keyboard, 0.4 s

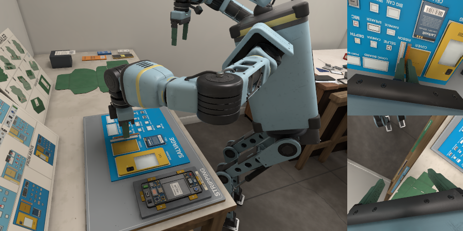R 41 247 986, 0 100 0, -42 0 -91, 110. L -141 470 573, 1 100 0, 35 0 -94, 6. Base. Camera 518, 3 56 83, 100 -5 0

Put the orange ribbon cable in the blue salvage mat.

L> a9 f10 w11 x6
